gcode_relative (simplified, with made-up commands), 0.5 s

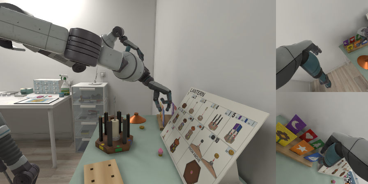R 871 103 121, 4 -39 -92, 97 -22 13, 8, tips 22 38 153, 24 79 154, 9 54 93. L 701 502 399, 0 0 -100, -100 0 0, 119, tips 21 14 152, 30 -130 154, 6 -130 154. Base. Camera 657 -726 371, 7 98 -18, 100 -7 2

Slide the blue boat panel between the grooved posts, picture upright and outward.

T1 G91 G1 X-0.3 Y-0.2 Z-5.2 A0.0 B0.0 C0.0 S5.1
T1 M100 (thumb) 0.7 3.8 0.5
T1 M100 (index) 0.0 -1.6 0.5
